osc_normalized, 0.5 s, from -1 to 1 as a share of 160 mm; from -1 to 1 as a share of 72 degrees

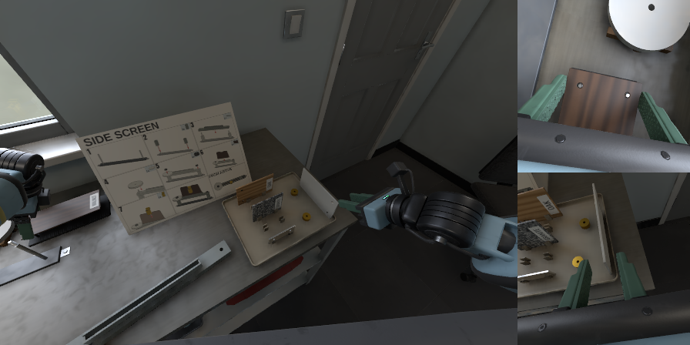R 461 -270 133, 67 31 -67, 42 -91 0, 32. L 514 639 48, -21 41 -89, 90 44 -1, 89. Base. Head -4 47. Camera 182 -6 558, 68 -5 -73, -7 -100 0

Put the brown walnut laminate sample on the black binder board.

[0.000, 0.000, 0.000, 0.000, 0.000, 0.000, 0.41, -0.001, 0.004, -0.066, 0.000, 0.000, 0.000, -0.38, 0.000, 0.000, 0.000, 0.000, 0.000]
